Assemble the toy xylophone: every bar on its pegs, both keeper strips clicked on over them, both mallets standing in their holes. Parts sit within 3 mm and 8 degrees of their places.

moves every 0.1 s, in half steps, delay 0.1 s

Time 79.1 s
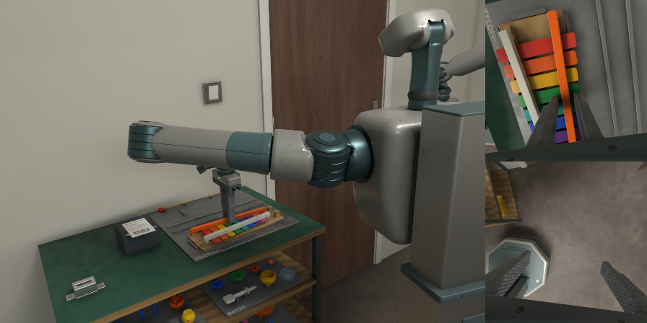C518 R673602585500600500597500526128e733504533 L481647548500600501452500588028e439556477

L438462549517502484500e492500459
L411484568524502479500
L400500574528502476500
L397506577530500476500
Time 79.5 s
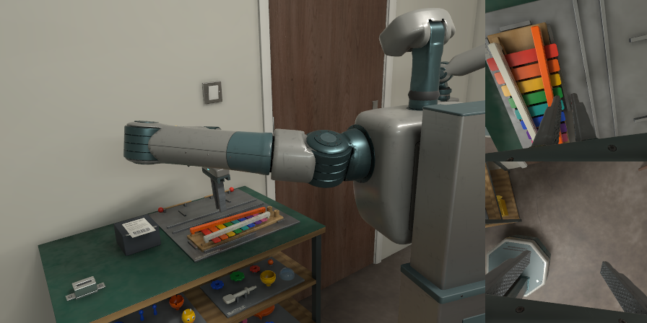C518 R673603585500600500597500526128e733504533 L472640556508599509452496588018e438556471

L395508579530500476500
L395508579530500476500
L397506581530500476500
L397506581530500476500
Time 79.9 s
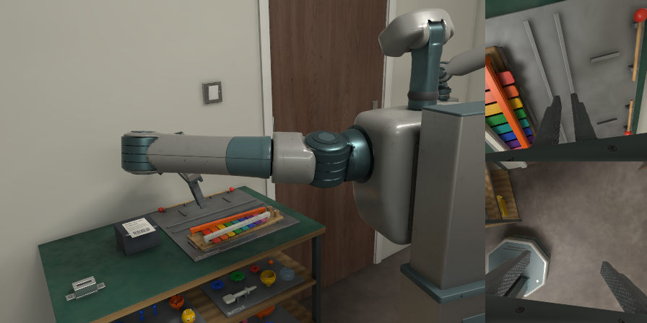C518 R673602585500600500597500526128e733504533 L453641569523594526451488587018e438561469

L397506579530500478500e509534557
L402504574531500480500e513538569
L411502568529500480500e519546580
L429502556523500483500e524544581
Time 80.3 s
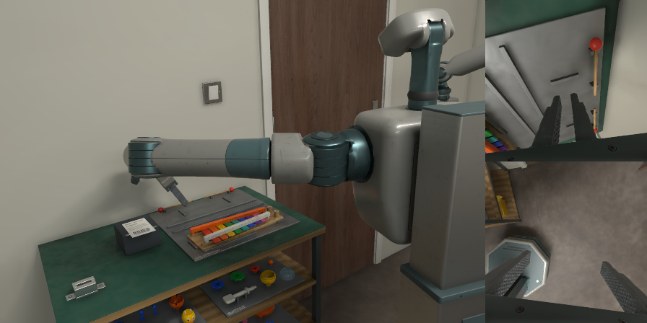C518 R673602585500600500597500526128e733504533 L435643583537583541450481584018e439567478

L449502542518500488500e524538571
L470500526511498494500e516528550
hold
L498498502
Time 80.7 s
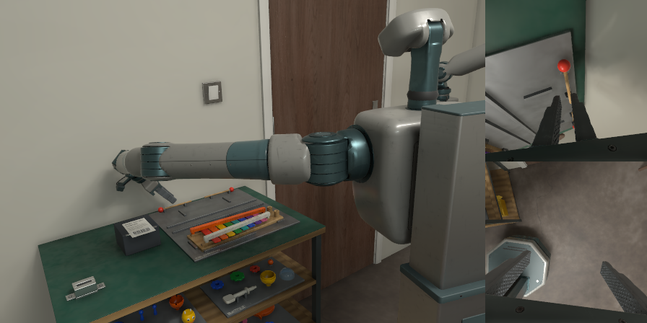C518 R673602585500600500597500526128e733504533 L424643592544575550448476582018e442573490

hold
hold
L505506505
L510516512
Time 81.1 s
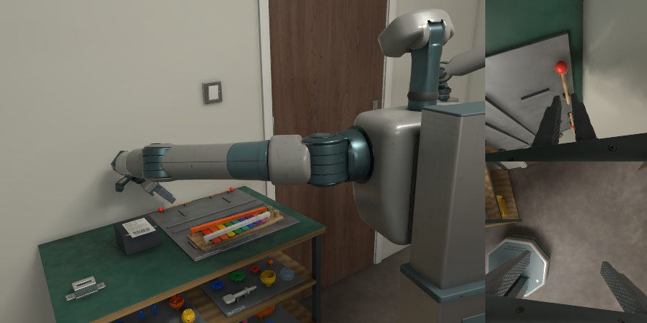C518 R673602585500600500597500526128e734504532 L423643592544574551447475581018e442574490

L520528521500502500500
L525536526
L523532524
L518524517
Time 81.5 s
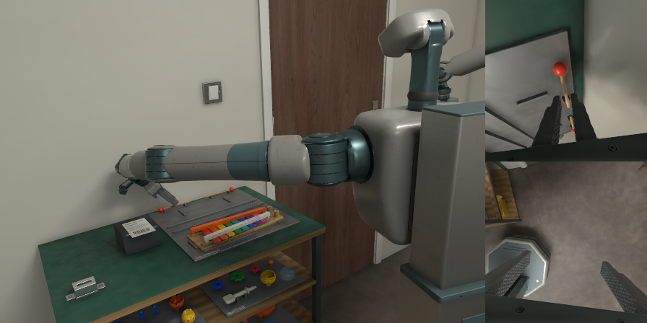C518 R673602585500600500597500526128e733504532 L426648595544574550448475582018e444577494

L512514510
L507508505
hold
hold
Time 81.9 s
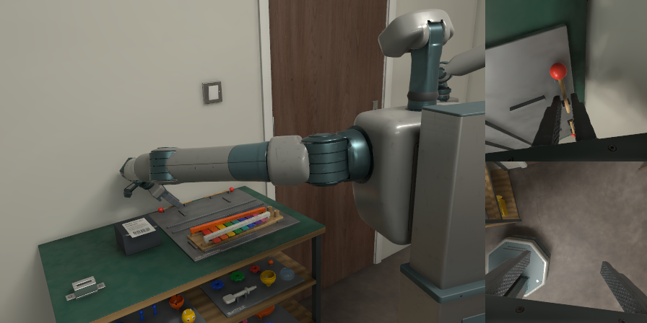C518 R673602585500600500597500526128e734504532 L428652598544574551448475582018e445579496

hold
L502496500500500500482
hold
hold
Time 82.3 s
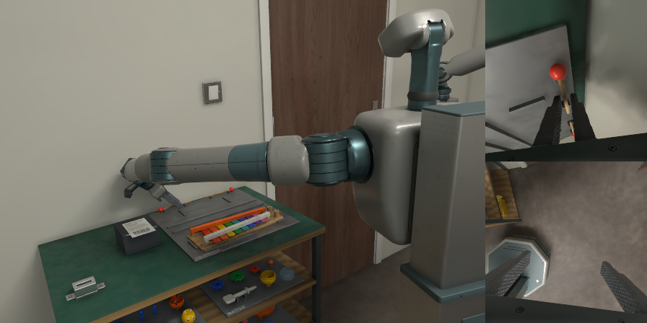C518 R673602585500600500597500526128e734504532 L428652598544574550448476582006e445579497

L502496500
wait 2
L503482495
L506462491
L517432482498500502500
L532412474495500507500
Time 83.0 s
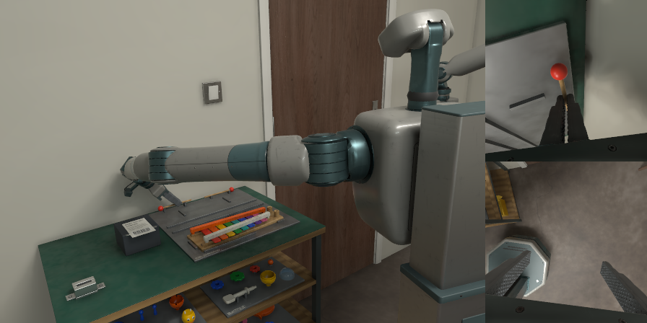C518 R673602585500600500597500526128e733504532 L428650598544574550448475582005e445577495

L555424467489502518500
L574448463485502527500
L589472463480502534500e490430461
L593482464477502539500
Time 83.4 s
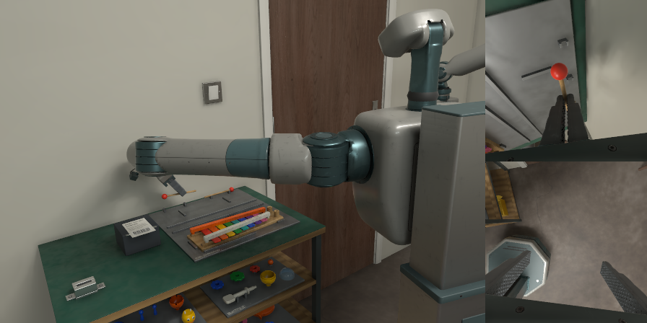C518 R673602585500600500597500526128e734504532 L436637593537581546450475583005e440566483

L597486463477504539500
L597488463475504541500
L595486463475504541500
L595484463477502541500
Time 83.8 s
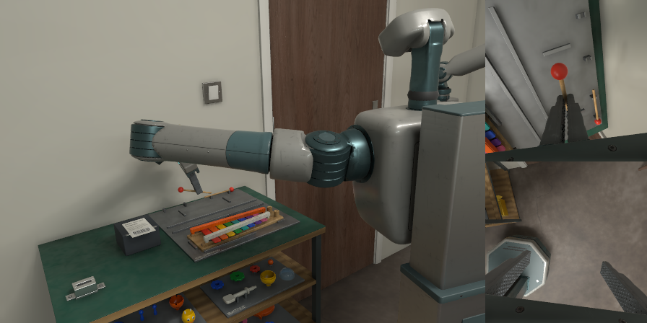C518 R673602585500600500597500526128e733504533 L453635587516593534458476587005e440555481

L593484464477502541500
L594484461477502541500
L595484463475502541500e547458597
L595482463475502541500
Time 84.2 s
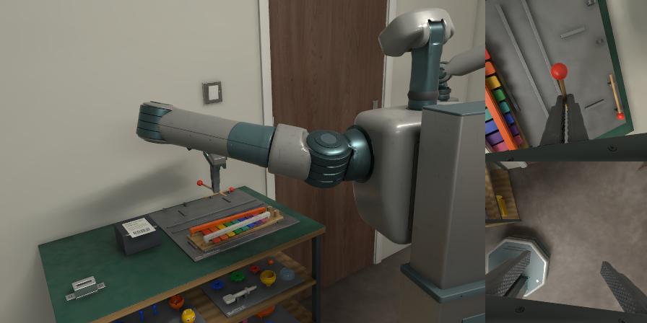C518 R673602585500600500597500526128e733504533 L470633581492598520465478591005e445545491

L595480463475502539500
L595480463475502539500
L594480461475502541500
L595478463477502541500
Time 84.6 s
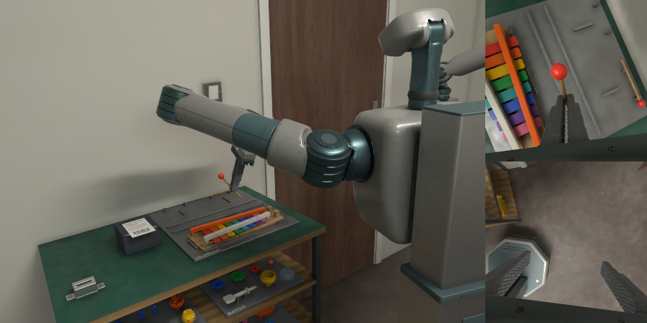C518 R673603585500600500597500526128e733504533 L487630575468594506471484594005e456537510

L595478463477502541500e630466624
L595478463477502541500e643472619
L595476463475502541500e658472612
L595476463477500541500e666480600
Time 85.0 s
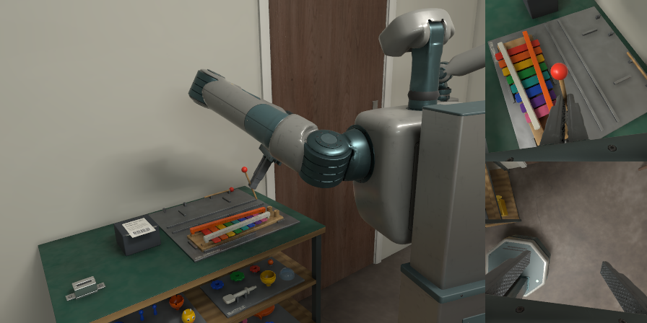C518 R673603585500600500597500526128e733504533 L504626569445583494476491597005e478531532

L587494463480500534500e651502585
L572518464485500527500
L547536471489500516500
L524542477
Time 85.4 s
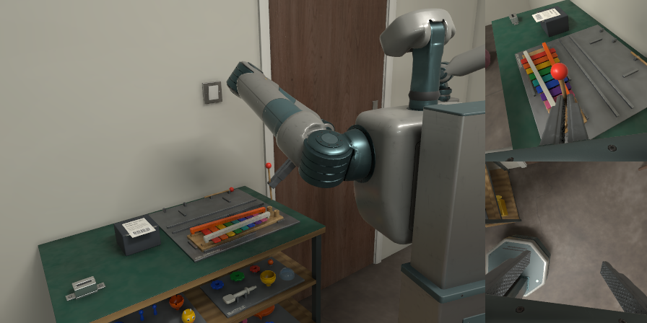C518 R674603585500600500597500526128e733504533 L520625563427567485478498597005e504530548

L510530486
hold
hold
L500500498
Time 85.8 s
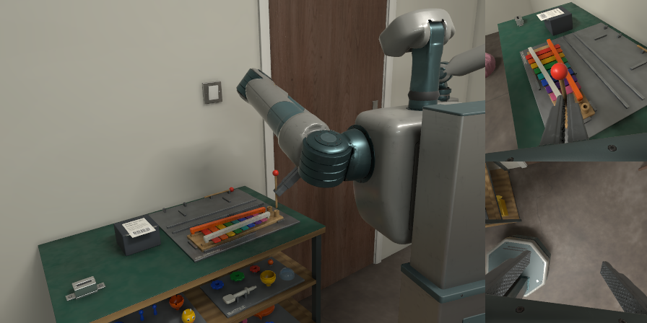C518 R673603585500600500597500526128e733504533 L523630560425564483478500597005e510535552

hold
hold
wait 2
L495498497
hold
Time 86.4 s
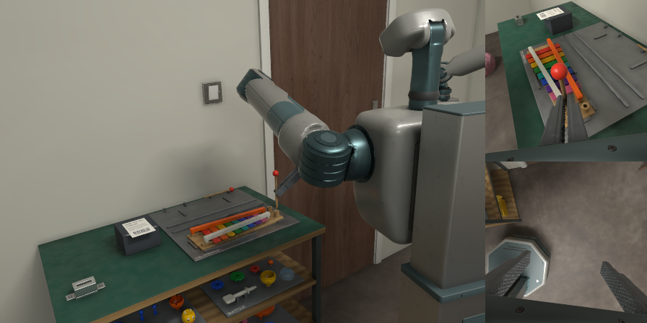C518 R673603585500600500597500526128e733504533 L523631560425564483478500597005e509535552

hold
L500500498
L500500498
hold
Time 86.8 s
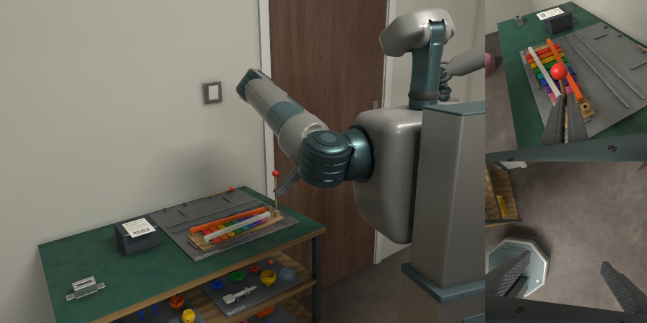C518 R673603585500600500597500526128e733504533 L523631560425565483478500597005e509535552

hold
L498502498
L498504498
L500508498500502502500
L500510498
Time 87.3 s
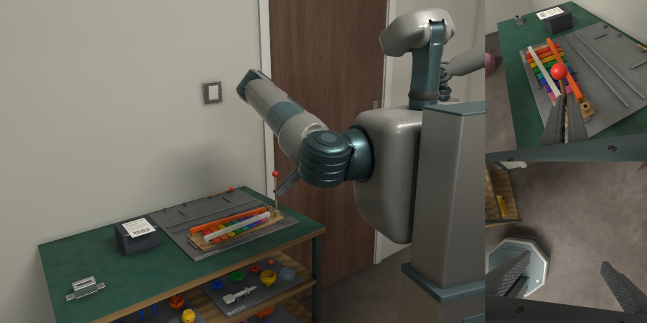C518 R673603585500600500597500526128e733504533 L523631560425564483478500597005e509535552

L500510498
L499510496
L499512496
L499512496
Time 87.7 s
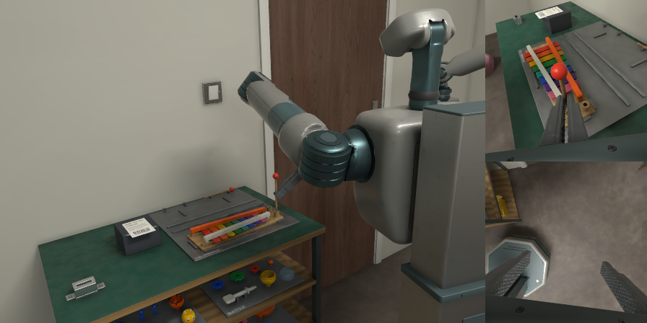C518 R673603585500600500597500526128e733504533 L523633560425564484478499598005e510537553

L499512496
L499512496
L499512496
L499512496
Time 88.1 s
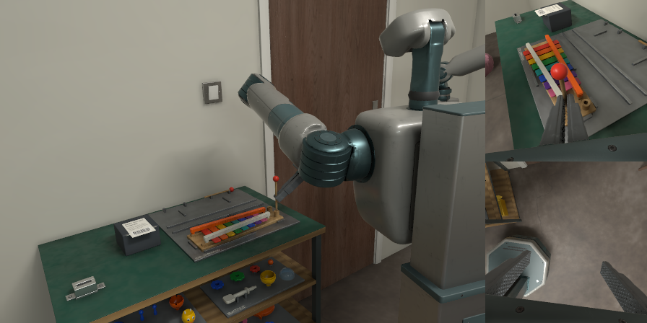C518 R673603585500600500597500526128e733504533 L523636560425564484479499598005e510539554

L499510496
L499510496
L499508496
L500506498
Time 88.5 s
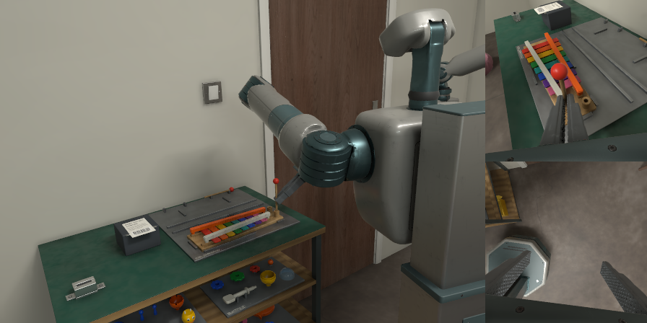C518 R673603585500600500597500526128e733504533 L523638560425564484479499598005e511540554

hold
hold
hold
L497500496500500500515
hold
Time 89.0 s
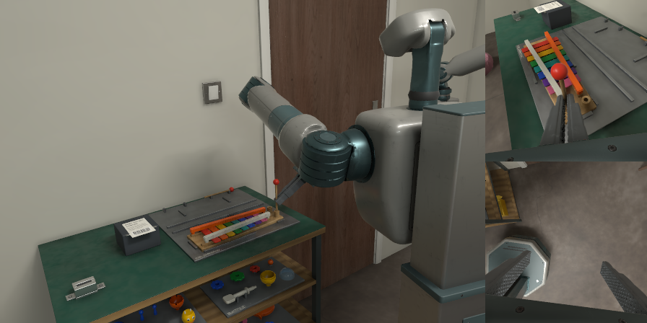C518 R673603585500600500597500526128e733504533 L523639560425564484478499598005e511541554

hold
hold
L500498498
hold
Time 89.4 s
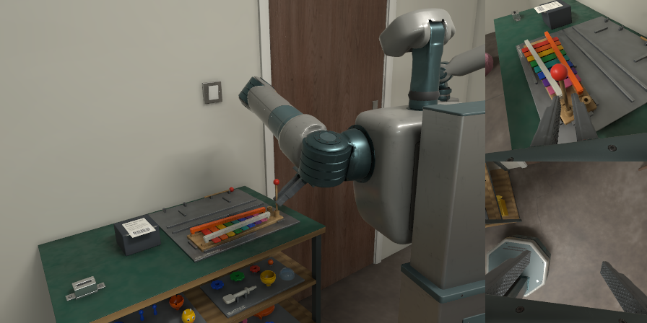C518 R673603585500600500597500526128e733504533 L523639560425564484478499598020e511541554

hold
hold
L510488500
L523476504
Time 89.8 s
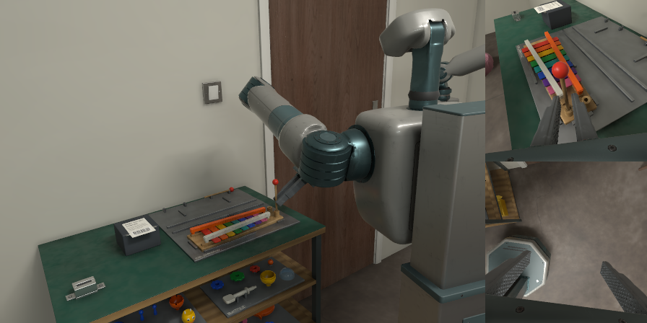C518 R673603585500600500597500526128e733504533 L523639560425564484478499598020e511541554

L536460518502498500500
L535452534504496499497
L499466557507492497500
L453492574509488496500
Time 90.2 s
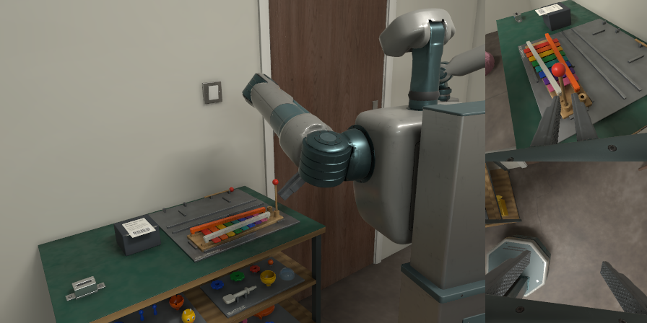C518 R673603585500600500597500526128e733504533 L529633563425564483477499597017e514538555

L416512583512486498500e455510488
L405518588514486497500e457516490
L407518589514488497500
L407518589514488497500
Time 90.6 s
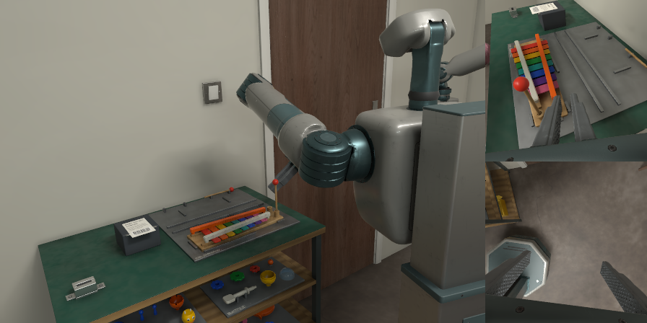C518 R673603585500600500597500526128e733504533 L518633577428567481469493595017e508539553

L407518589514488497500
L405518588514488497500
L405518588514488497500
L405518590514488497500e482554503
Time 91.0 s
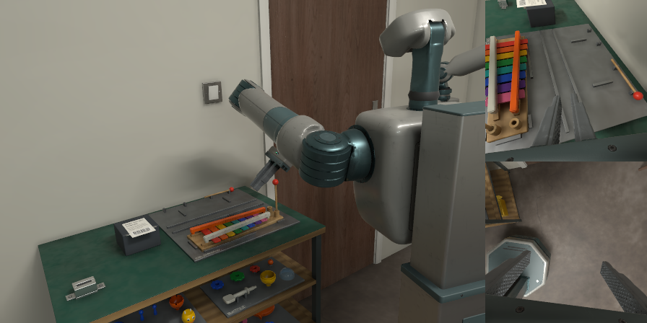C518 R673603585500600500597500526128e734504532 L502637593431569480461487591017e502544552

L405518590516488497500e485566507
L407520589516488497500
L409520587514490499500
L414516582514490499500e523576516
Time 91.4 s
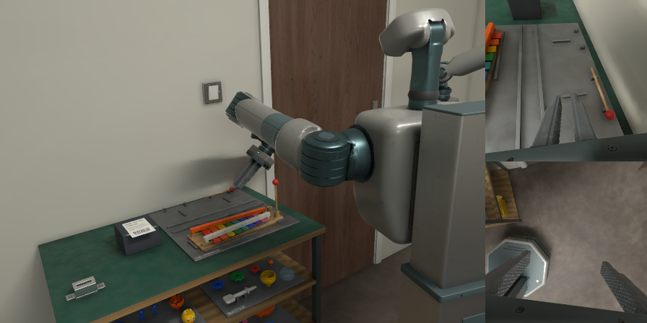C518 R673603585500600500597500526128e734504532 L485640609434572479452481586017e499554552

L431512564512492500500e525572515
L449510542
L472506522
hold
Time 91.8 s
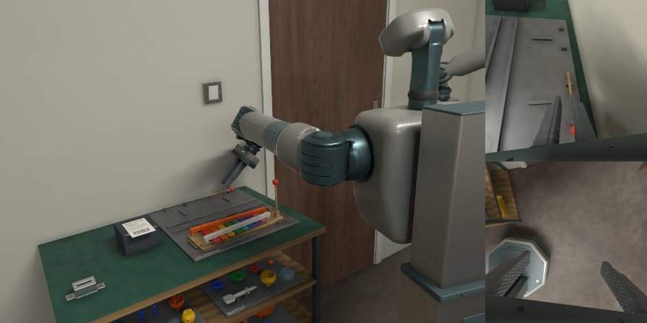C518 R673603585500600500597500526128e734504532 L472643622436574480447477581017e503565555

hold
L500498498502500500500
hold
hold
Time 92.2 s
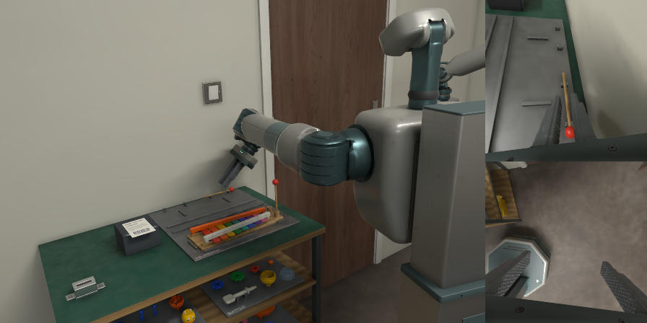C518 R673603585500600500597500526128e734504532 L471643623436574480447476582017e504566555

L489510494
L478524492
L465538486
L460544485
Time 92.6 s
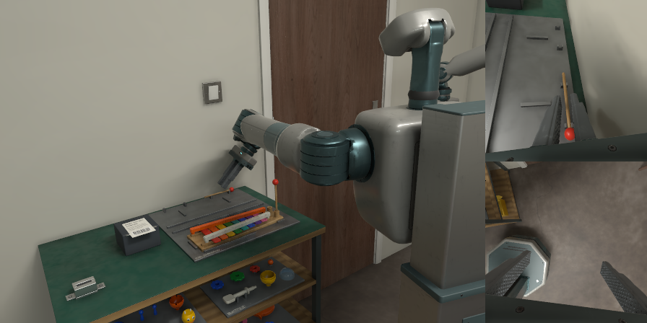C518 R673603585500600500597500526128e734504533 L469645623436574481447476581017e503567555

L467534488
L478520492
L491508494
hold
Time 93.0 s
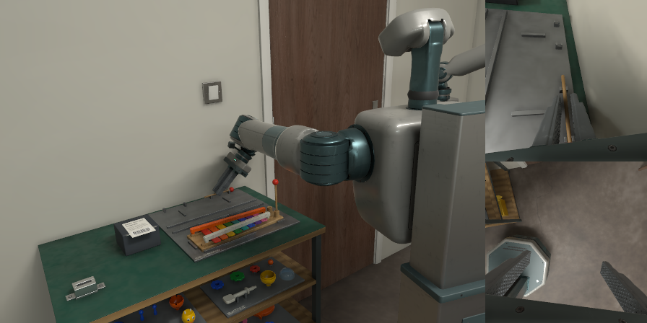C518 R673603585500600500597500526128e734504532 L464651621436574480447476581017e501571554

hold
L500498498502500500483
hold
L498498498
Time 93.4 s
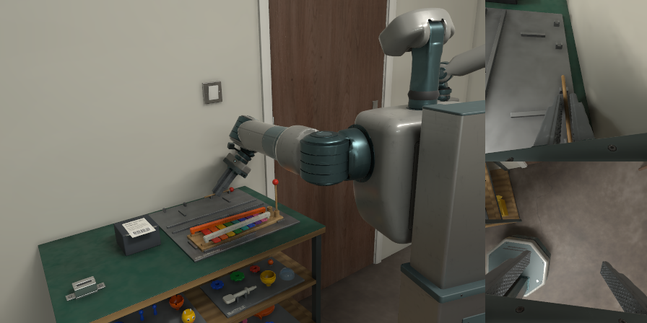C518 R673603585500600500597500526128e734504532 L463652621436574480447476581006e501572554

hold
hold
hold
L498496498
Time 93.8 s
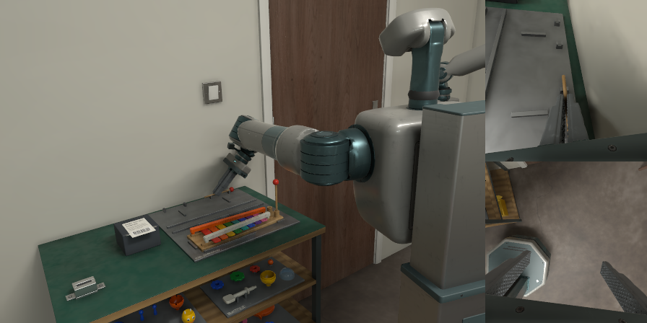C518 R673603585500600500597500526128e734504533 L463652621436574481447475581005e501572554

L501482496
L504464489
L512432479501502496500
L520414468504502491500
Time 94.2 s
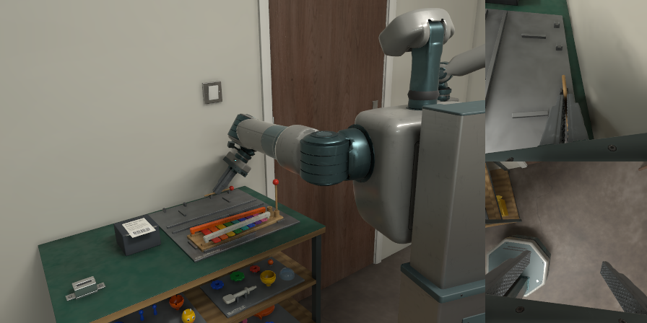C518 R673603585500600500597500526128e734504533 L464649621436574481447475581005e499569553

L531422457508502478500
L541450449514504467500
L549474448516504458500
L551486447518504456500
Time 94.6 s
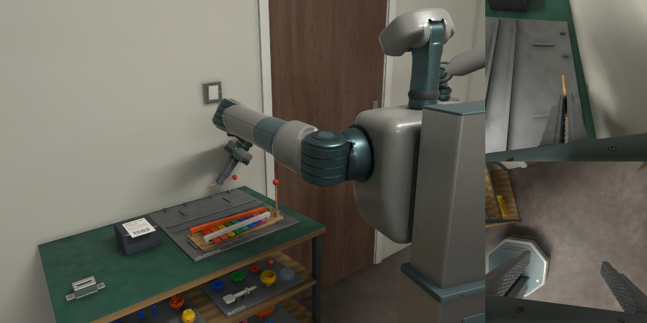C518 R673603585500600500597500526128e734504532 L469637615443581487447476581005e486554545

L551488449518504456500
L553488449520504455500
L553486449520506455500
L553488449520506453500
